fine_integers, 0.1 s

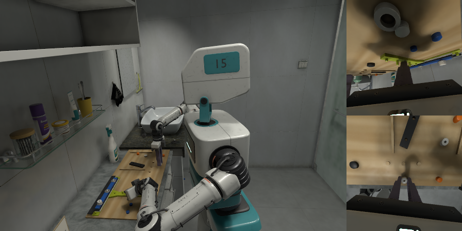R 270 -383 39, 0 0 -100, -37 -93 0, 21. L 458 -148 35, 48 -68 -56, 82 57 0, 0. Base. Camera 296 804 765, -11 -94 -33, -99 13 -7
27034,-38300,3898,30845,-5943,62,2060,45758,-14761,3548,10227,19664,-5423,0,0,0,0

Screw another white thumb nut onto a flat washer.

27231,-38269,6985,30860,-5875,-7,1272,45712,-14597,2769,10264,19867,-5358,0,-1,-5,-3
